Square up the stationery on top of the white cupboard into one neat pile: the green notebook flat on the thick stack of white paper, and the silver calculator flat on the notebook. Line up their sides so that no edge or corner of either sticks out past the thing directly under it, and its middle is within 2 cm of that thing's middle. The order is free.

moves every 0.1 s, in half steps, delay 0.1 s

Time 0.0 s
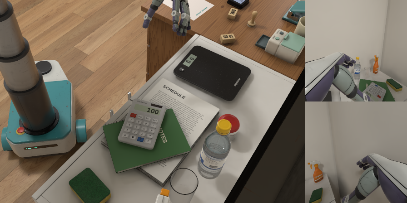C552 R380636357572564473495466406093t515490622i521603619m504605623r487605619l472601598e300645454 L506644429470563428430537562093t515510622i521397619m504395623r487394619l472399598e442639528

hold
L504504493502500494500
L506514481505502488500
L511524467510504482500
L517532456514504475500
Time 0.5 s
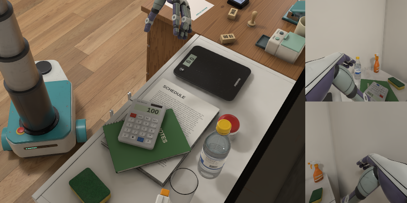C552 R380636357572564473495466406093t515490622i521603619m504605623r487605619l472601598e300645453 L507648425474568432435540564093t515510622i521397619m504395623r487394619l472398598e444639526

L518536452516504469500
L518538449518504468500
R499498502 L519538448515504468500
L519540448515504468500
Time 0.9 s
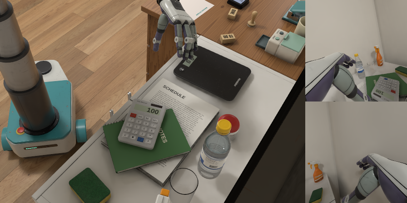C552 R380636357572564473495466406093t515490622i521603619m504605623r487605619l472601598e300645454 L512657414490581442447545572093t515510622i521397619m504395623r487394619l472398598e450639518

L518538449518504468500
L516536448518506468500
L516536448518506468500
L518536449516504469500
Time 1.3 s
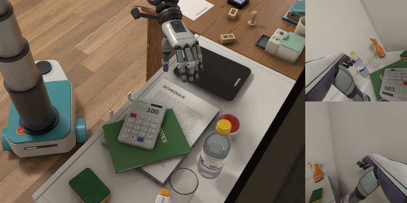C552 R380636357571564473495466406093t515490622i521603619m504605623r487605619l472601598e300645454 L517666402509588454462546580093t515510622i521397619m504395623r487394619l472398598e455638508

L518536449516504469500
L515538452515504471500
L514536459512504474500
L512532465511504478500
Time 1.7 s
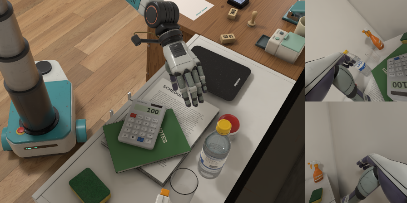C552 R380636357571565473495466406093t515490622i521603619m504605623r487605619l472601598e300645454 L522675392527589464475543587093t515510622i521397619m504395623r487394619l472398598e457638497

L510524474507502483500
L506518481506500487500
L502512489504500493500
hold
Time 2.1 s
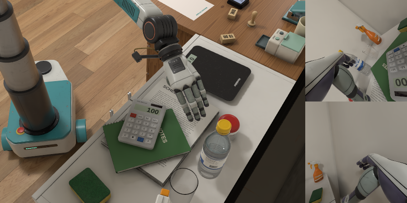C552 R380636357572564473495466406093t515490622i521603619m504605623r487605619l472601598e300645454 L524679387536588468480541589093t515510622i521397619m504395623r487394619l472398598e457637491

hold
hold
hold
L500518500
L500540500
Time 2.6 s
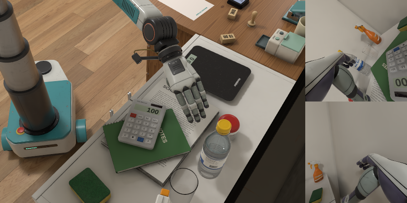C552 R380636357572564473495466406093t515490622i521603619m504605623r487605619l472601598e300645453 L524681387536588468480541589093t515510622i521397619m504395623r487394619l472398598e458637490

L500550500
L496548502e502498491
R499498504 L478530510e483512504
L463512515e464522517
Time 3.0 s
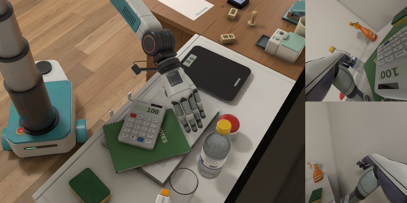C552 R379636357571565473495466406093t515490622i521603619m504605623r487605619l472601598e300645454 L521691387536588468481541589093t515510622i521397619m504395623r487394619l472398598e457638489

L461502514e459524520
L464500514e464522517
L473500513t503501500e471516512
L482498508500500500500
